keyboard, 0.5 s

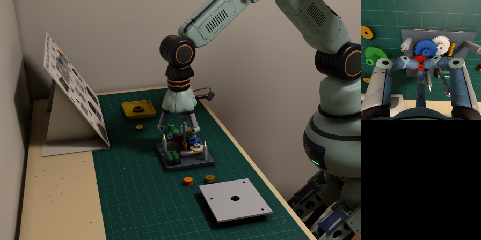R -16 580 1220, 1 100 1, -25 1 -97, 11, tips 0 -14 132, 12 6 132, -11 6 132. Base. Camera 621, -1 40 92, 100 3 0

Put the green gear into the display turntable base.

> z7 thumb 0 -4 1 index 2 2 0 middle -2 2 0
